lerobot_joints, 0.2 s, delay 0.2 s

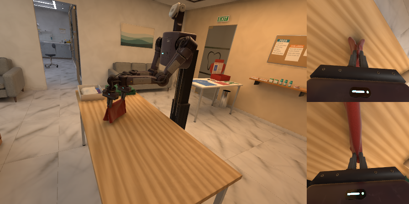R joints 9 2 -30 88 -7 -92 -12, 468 -53 951, 9 -7 -99, 74 -66 12, 8. L joints 27 -8 -8 61 2 -82 57, 600 95 952, 10 -7 -99, 74 -66 12, 8. Torso joints 943. Base. Camera 715 1164 1423, -38 -85 -36, -92 37 11
{"right_j1.pos": 9.4, "right_j2.pos": 1.6, "right_j3.pos": -30.1, "right_j4.pos": 87.6, "right_j5.pos": -6.7, "right_j6.pos": -92.3, "right_j7.pos": -11.8, "right_grip.pos": 7, "left_j1.pos": 27.1, "left_j2.pos": -8.2, "left_j3.pos": -8.4, "left_j4.pos": 60.9, "left_j5.pos": 2.0, "left_j6.pos": -82.4, "left_j7.pos": 57.1, "left_grip.pos": 8, "t1.pos": 942.7, "forward.pos": 0.0, "left.pos": 0.0, "turn_left.pos": 0.0}

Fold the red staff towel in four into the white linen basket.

{"right_j1.pos": 13.1, "right_j2.pos": 4.1, "right_j3.pos": -28.7, "right_j4.pos": 85.5, "right_j5.pos": -12.9, "right_j6.pos": -88.7, "right_j7.pos": -19.8, "right_grip.pos": 0, "left_j1.pos": 23.2, "left_j2.pos": -8.9, "left_j3.pos": -8.0, "left_j4.pos": 66.8, "left_j5.pos": 8.3, "left_j6.pos": -79.7, "left_j7.pos": 63.1, "left_grip.pos": 0, "t1.pos": 942.8, "forward.pos": 0.1, "left.pos": 0.0, "turn_left.pos": 0.0}
